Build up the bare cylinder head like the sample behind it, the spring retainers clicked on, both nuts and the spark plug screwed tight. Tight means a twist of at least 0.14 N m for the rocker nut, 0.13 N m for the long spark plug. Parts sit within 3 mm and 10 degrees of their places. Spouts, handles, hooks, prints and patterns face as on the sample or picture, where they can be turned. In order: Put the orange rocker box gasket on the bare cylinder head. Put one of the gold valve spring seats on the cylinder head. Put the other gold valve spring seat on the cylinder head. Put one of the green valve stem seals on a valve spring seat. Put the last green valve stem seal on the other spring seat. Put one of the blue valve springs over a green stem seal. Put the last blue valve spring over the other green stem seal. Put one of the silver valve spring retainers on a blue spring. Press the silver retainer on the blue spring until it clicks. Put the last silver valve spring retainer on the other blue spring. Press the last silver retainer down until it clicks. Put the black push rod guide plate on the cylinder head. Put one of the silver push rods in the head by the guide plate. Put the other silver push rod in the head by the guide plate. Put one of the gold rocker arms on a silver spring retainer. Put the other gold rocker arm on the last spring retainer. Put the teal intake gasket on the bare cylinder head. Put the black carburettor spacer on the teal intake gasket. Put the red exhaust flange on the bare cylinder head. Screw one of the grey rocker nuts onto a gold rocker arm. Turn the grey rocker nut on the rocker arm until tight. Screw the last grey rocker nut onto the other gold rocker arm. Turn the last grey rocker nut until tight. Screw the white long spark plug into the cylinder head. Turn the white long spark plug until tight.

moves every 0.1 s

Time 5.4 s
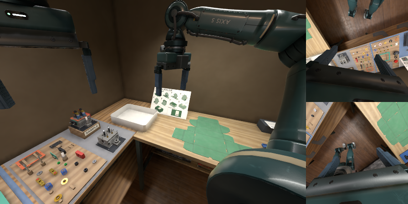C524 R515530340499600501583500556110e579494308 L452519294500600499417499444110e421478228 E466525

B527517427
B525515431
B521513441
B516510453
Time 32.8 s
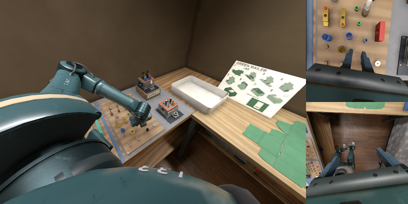C542 R610524247500600501579500438110e599488176 L474633344481592535589501546025e420545338 E538542

L472509481505501503500e481510489
L480507487503501502500
L488506492
L496503497501501501500
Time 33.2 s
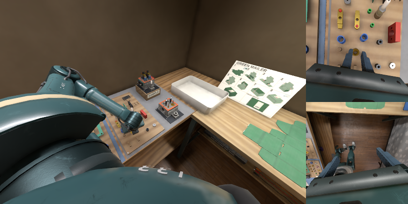C542 R610523247500600501579500438110e599487176 L465635339479589540589501545025e414548334 E538542

L499501499
L500500500500500500500
hold
hold
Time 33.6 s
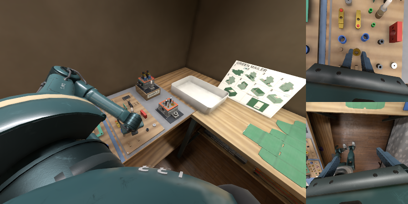C542 R610523247500600501579500438110e599487176 L465636338479589540589501545025e414548334 E538542

L500503501499500500500
L500507500499500499500
L501511500499500499500
L500513500
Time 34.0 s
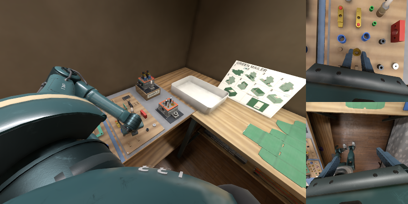C542 R610523247500600501579500438110e599487176 L465639338480590539589500545025e415549334 E538542

L500512500
L500509500
L500505500
hold
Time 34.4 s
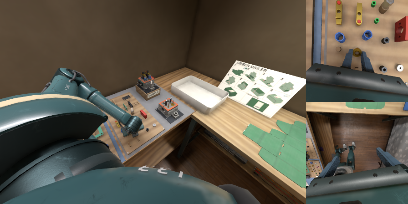C542 R610523247500600501579500438110e599487176 L465642338480590539589501545025e416550335 E538542

hold
L500500500499500500486
hold
hold
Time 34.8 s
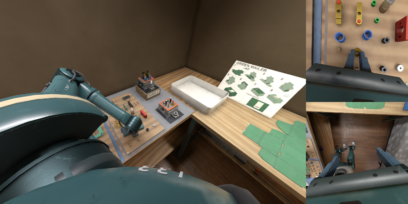C542 R610523247500600501579500438110e599487176 L465642338480590538589501545015e416550335 E538542

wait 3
L500499500
L500496500
L501491500
L507486504499500499500
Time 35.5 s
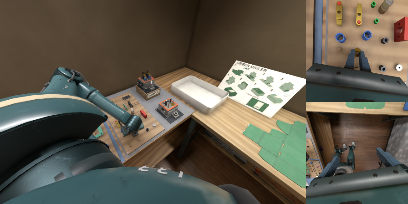C542 R610523247500600501579500438110e599487176 L465641338480590538589501545015e416549335 E538542

L514484510498499498500
L524488517495498498500
L532495523494497497500e520496512
L536497526493497496500e524496513
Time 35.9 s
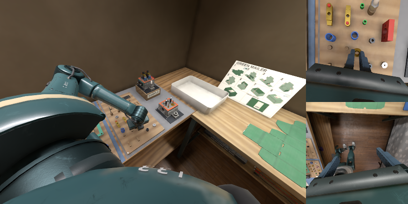C542 R610523247501600501579500438110e599488176 L472636343481592534589501546015e419547337 E538542

L536496526493497496500e525496512
L533486523494498496500
L530477520495498496500
L527470518495498497500
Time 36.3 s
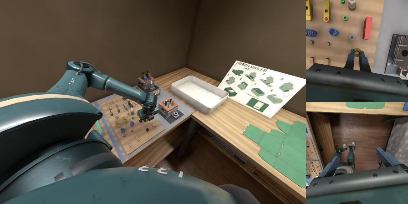C542 R610524247501600501579500438110e599488176 L486633353485596524587501550015e427545341 E538542

L526468517495498497500
L525467517496498497500
L524467517496498497500
L526468517495498497500
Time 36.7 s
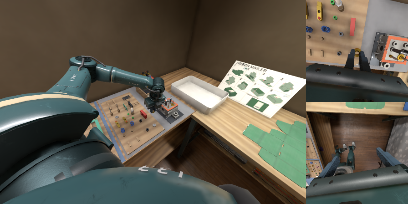C542 R610524247500600501579500438110e599488176 L497619360489598517585501552015e433541343 E538542

Re500501500 L528471518495498497500e522488506
L531482521495497497500
L535492524494497496500
L537499525493497495500
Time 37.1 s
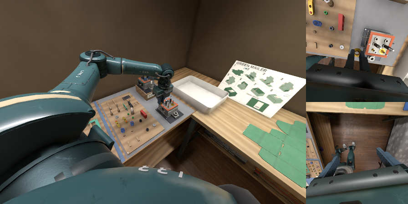C542 R610523247500600501579500438110e599488176 L511609370493599508583501556015e444538346 E538542

L536502524494497495500
L529507520496497496500
L521513515497498497500
L511514509
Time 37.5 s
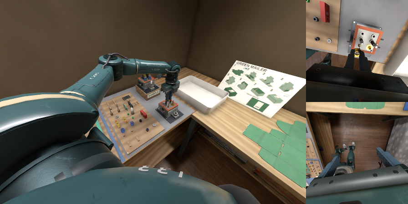C542 R610523247500600501579500438110e599488176 L523611378498600501581501559015e458542346 E538542

L504512503
hold
L499502500
hold
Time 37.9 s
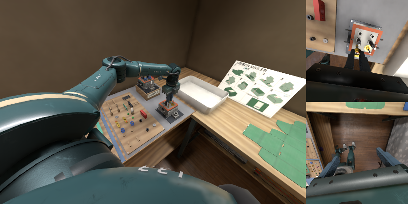C542 R610523247500600501579500438110e599488176 L525615379499600500581501559015e459544346 E538542

hold
L500503500
L500505500
L500508500
L500508500
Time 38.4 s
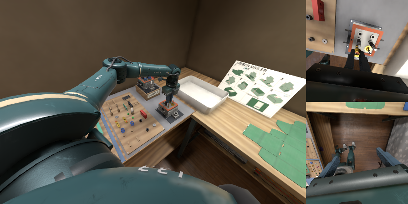C542 R610523247500600501579500438110e599488176 L525617379499600500581501559015e460545346 E538542

L500508499
L501508500
L500511500
L500514500
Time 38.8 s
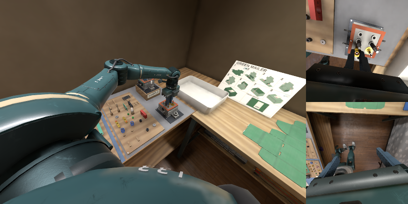C542 R610523247500600501579500438110e599488176 L525621379499600500581501559015e460546346 E538542

L500514500
L500513500
L500512500
L500510500
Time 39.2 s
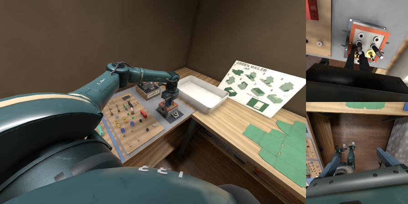C542 R610523247500600501579500438110e599488176 L525626379499600500581501559015e461549346 E538542

L500508500
L500507500
hold
hold
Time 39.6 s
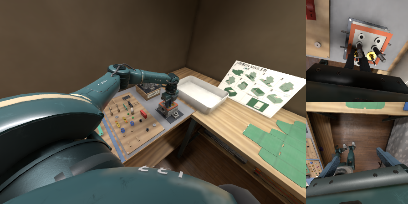C542 R610523247500600501579500438110e599488176 L525629379499600500581501559015e462550345 E538542

hold
L500501500500500500510
L500501500500500500507
hold
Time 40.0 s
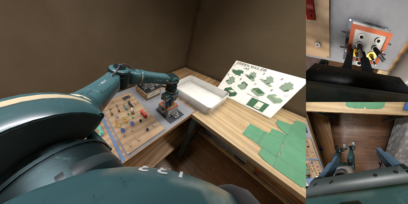C542 R610523247500600501579500438110e599488176 L525629379499600500581501559022e462550345 E538542

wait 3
L500498500
L500492500
L500480500
L500466500
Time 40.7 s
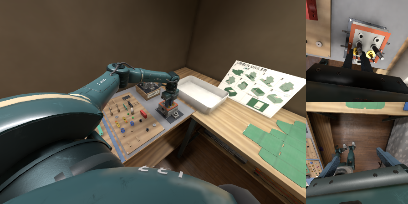C542 R610523247500600501579500438110e599488176 L525625379499600500581501559022e461549346 E538542

L494459500500499500500
L484462499500497500500
L470475498499494500500
L457494498499491500500e459491498
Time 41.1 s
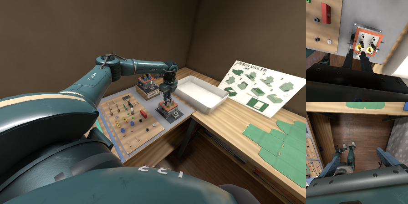C542 R610523247500600501579500438110e599488176 L518611379499600500578501563022e452542346 E538542

L449507497500489500500
L446512497500489500500
L446512497500489500500
L446513497499489500500
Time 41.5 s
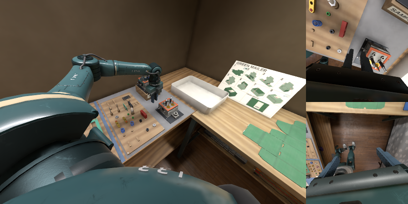C542 R610524247500600501579500438110e599488176 L497614378500600500567500574022e432541343 E538542

L447513497499489500500
L447512498500489501500
L447511497500490501500
L447512497500490500500
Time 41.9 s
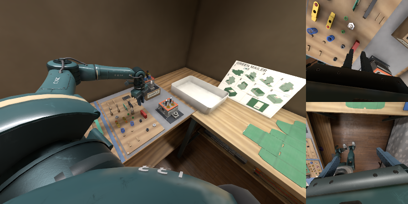C542 R610524247500600501579500438110e599488176 L475619376499600500555501584022e416542336 E538542

L449511497500490500500
L453511497500490501500
L462509498500492501500
L474506499500495500500
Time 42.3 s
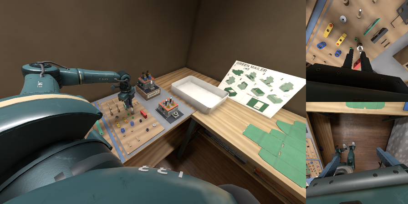C542 R610523247500600501579500438110e599488176 L457623375499600500544501590022e404542327 E538542

L485503499499497500500
hold
hold
hold
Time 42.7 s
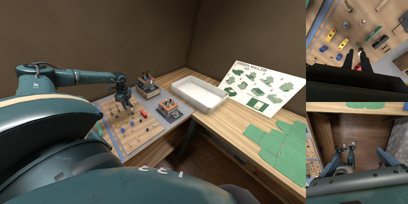C542 R610524247500600501579500438110e599488176 L452624375499600499540502591022e403542326 E538542

L500503501
L500506500
L500513500
L500519500501500500500
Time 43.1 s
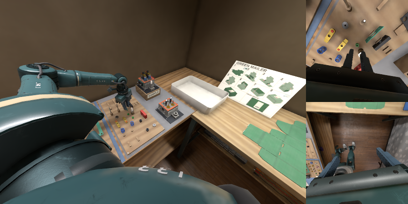C542 R610524247500600501579500438110e599488176 L452628375499600499540502591022e403542327 E538542

L500524500
L501526500
L500525500
L500522500
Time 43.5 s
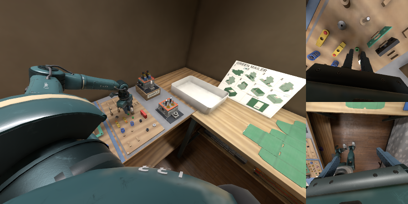C542 R610524247500600501579500438110e599488176 L452639375499600499541501591022e406545329 E538542

L500517500
L500513500
L500510500
L500507500
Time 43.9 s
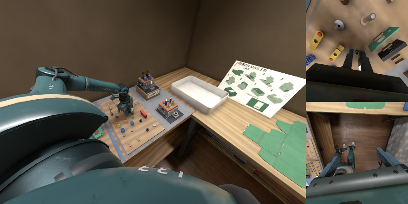C542 R610524247500600501579500438110e599488176 L452643375499600499540501591022e408546330 E538542

L500504500
hold
hold
L500500500500499500478
hold
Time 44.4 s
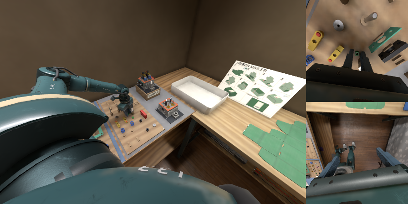C542 R610524247500600501579500438110e599488176 L452645375499600499540501592017e409547331 E538542

hold
hold
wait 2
L500499500
L500493500
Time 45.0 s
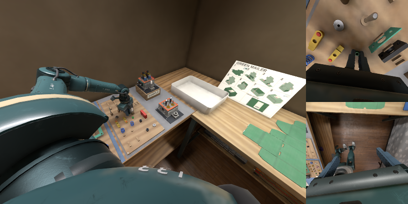C542 R610524247500600501579500438110e599488176 L452644375499600499540501592012e409547331 E538542

L500485500
L500471500
L501459500
L508452501500502500500
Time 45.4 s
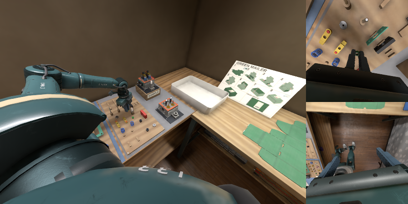C542 R610524247500600501579500438110e599488176 L452633375499600500540501592012e405544328 E538542

L517454502500503500500
L533466504500506500500e512494511
L547482506499509500500e526495522
L555490507500510500500e536498526
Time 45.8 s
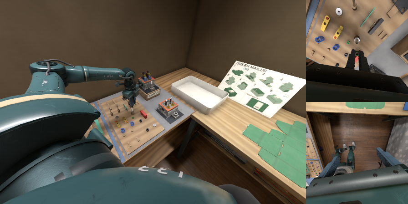C542 R610524247501600501579500438110e599488176 L464619377499600500547501588012e409542331 E538542

L556491508500510500500
L556490507500510500500
L556491507500510500500
L556491507500511500500
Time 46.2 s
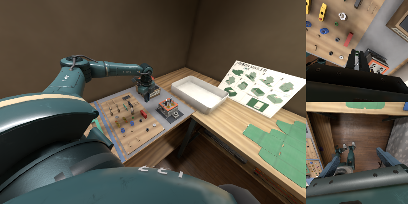C542 R610523247501600501579500438110e599488176 L490615380499600500561501579012e426541341 E538542

L555491508500510499500
L556490508501510499500
L555491507501510500500
L555492507500510500500
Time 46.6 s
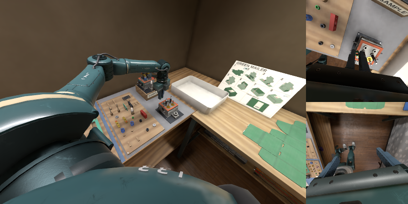C542 R610523247501600501579500438110e599488176 L511611383499600500571501571012e447542346 E538542

L555494506500510500500
L550501506500510499500
L542508505500508499500
L524513504
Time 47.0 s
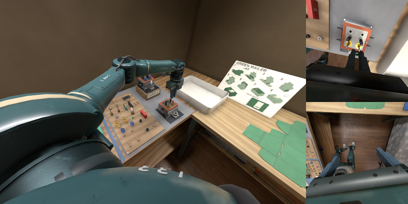C542 R610523247501600501579500438110e599488176 L533612385500600499580501560012e469544345 E538542

L509515502501502500500
L500510501
hold
hold
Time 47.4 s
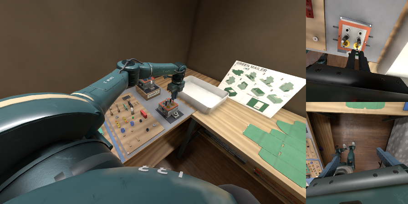C542 R610523247501600501579500438110e599488176 L534615385500600500581500559012e473546344 E538542

L500502500
L500505500
L500507500
L500508501
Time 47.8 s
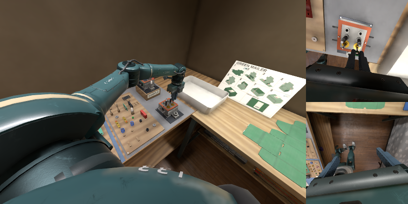C542 R610523247500600501579500438110e599488176 L534617385499600500581501559012e473547344 E538542

L500508501
L500508500
L500510500500499500500
L500515500
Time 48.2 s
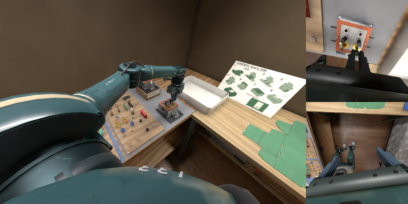C542 R610523248501600501579500438110e599488176 L534620386500600500580500560012e474548344 E538542

L500520500
L499525500
L499527500
L499526500
